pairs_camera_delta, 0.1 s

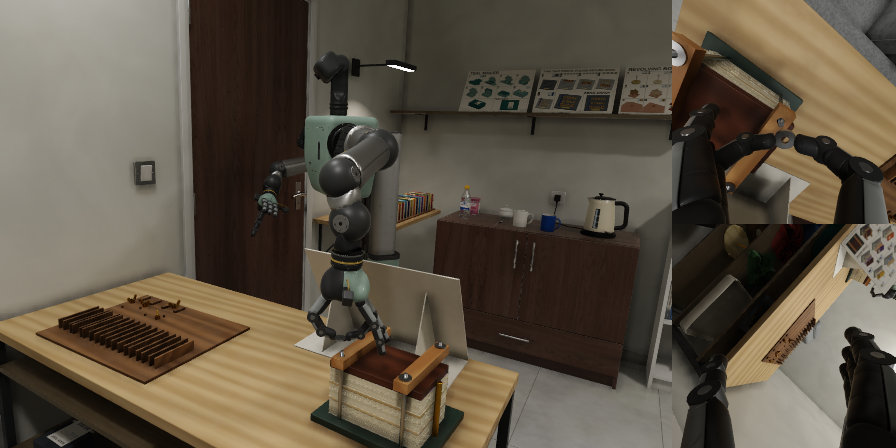R -293 -6 1872, -9 71 -69, 53 -55 -64, 126, tips 0 -76 145, 23 74 147, 0 74 147, -23 74 147. L 10 221 911, -7 97 21, -100 -7 3, 17, tips 0 19 129, 23 -77 145, 0 -16 131, -23 -88 141. Base. Camera 592, 4 -98 -21

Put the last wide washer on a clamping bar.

R: position x=+0 y=+0 z=+0 thumb thumb_x=+0 thumb_y=+0 thumb_z=+0 index index_x=+0 index_y=-1 index_z=+0 middle middle_x=+0 middle_y=+0 middle_z=+0 ring ring_x=+0 ring_y=+0 ring_z=+0 | L: position x=+2 y=+7 z=+0 rotation rx=-0.2 ry=+0.1 rz=-0.7 grip=-14 thumb thumb_x=+0 thumb_y=-5 thumb_z=-3 index index_x=+0 index_y=+0 index_z=+0 middle middle_x=+0 middle_y=+7 middle_z=-3 ring ring_x=+0 ring_y=+0 ring_z=+0 | base forward=+0 left=+0 turn_left=+0.0
